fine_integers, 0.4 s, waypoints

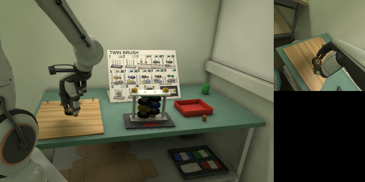R 367 286 91, 1 1 -100, 15 99 1, 50, tips 22 31 176, 34 103 178, 9 102 178, -14 57 87, -30 57 78. Base. Camera 8 -399 459, 69 63 -36, 69 -72 5
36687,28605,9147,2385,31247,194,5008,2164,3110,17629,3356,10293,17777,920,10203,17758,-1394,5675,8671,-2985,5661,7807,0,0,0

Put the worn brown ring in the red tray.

43394,25331,15896,5115,30970,66,3508,2149,4389,17432,3285,9731,17695,907,9436,17570,-1383,5842,8091,-3034,5840,7356,22,-6,1
